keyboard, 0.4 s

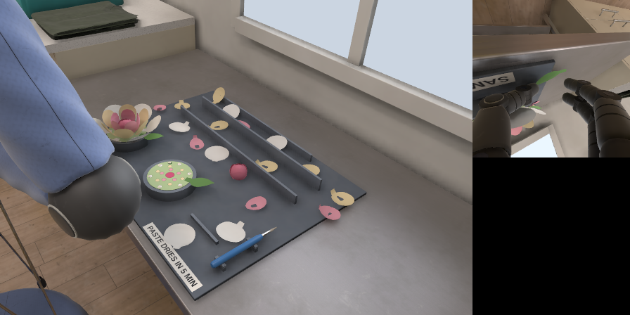R -420 591 947, 26 59 77, -70 -43 57, 45, tips 0 -35 177, 15 33 178, -15 33 178. Base. Camera 634, 2 60 80, 100 -3 0

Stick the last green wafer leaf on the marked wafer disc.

> a1 r3 s5 x1
